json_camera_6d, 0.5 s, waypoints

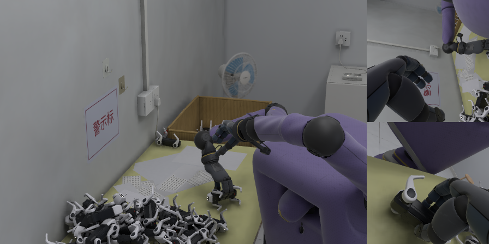R 138 257 2189, 0 95 31, 50 27 -82, 25, tips 16 18 106, 26 58 106, 7 58 106. L 106 70 1835, -64 60 48, 0 62 -78, 50, tips 17 -7 106, 26 -73 106, 7 -73 106. Camera 1778, -1 -94 -34
{"right": {"position": [0.138, 0.257, 2.189], "rotation": [0.867, -0.157, 0.474, 0.499, 0.266, -0.825], "gripper": 0.025, "thumb": [0.016, 0.018, 0.106], "index": [0.026, 0.058, 0.106], "middle": [0.007, 0.058, 0.106]}, "left": {"position": [0.106, 0.070, 1.835], "rotation": [0.768, 0.500, 0.400, 0.001, 0.624, -0.782], "gripper": 0.050, "thumb": [0.017, -0.007, 0.106], "index": [0.026, -0.073, 0.106], "middle": [0.007, -0.073, 0.106]}}

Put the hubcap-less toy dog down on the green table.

{"right": {"position": [0.138, 0.268, 2.193], "rotation": [0.867, -0.157, 0.473, 0.499, 0.266, -0.825], "gripper": 0.009, "thumb": [0.016, 0.029, 0.103], "index": [0.026, 0.050, 0.104], "middle": [0.007, 0.054, 0.105]}, "left": {"position": [0.106, 0.070, 1.836], "rotation": [0.767, 0.500, 0.402, -0.003, 0.630, -0.777], "gripper": 0.050, "thumb": [0.017, -0.008, 0.106], "index": [0.026, -0.073, 0.106], "middle": [0.007, -0.073, 0.106]}}
